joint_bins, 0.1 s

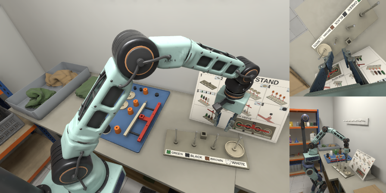R joints 46 38 -11 81 7 61 -33, 377 -458 172, 0 -1 -100, 42 91 0, 34. Torso joints 352. Base. Camera -94 -318 757, 67 29 -68, 29 -95 -11

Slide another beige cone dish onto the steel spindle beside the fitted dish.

121 121 129 141 126 121 132 62 128 128 128 128
